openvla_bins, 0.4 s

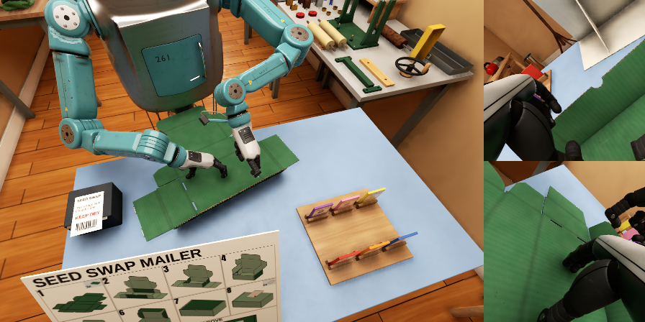R -116 47 764, 6 58 81, 99 -15 3, 96, tips 20 -14 119, 21 99 125, 4 100 125. L 17 20 690, 4 63 77, -51 -65 56, 29, tips 16 -16 107, 16 -77 108, 6 -44 74. Base. Camera 667, 0 -57 -82

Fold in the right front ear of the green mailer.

128 128 128 128 128 128 255 126 128 128 128 128 128 128 127 128 184 124 135 133 100 149 78 128 128 128 128 128 128 128 128 128 128 128 128
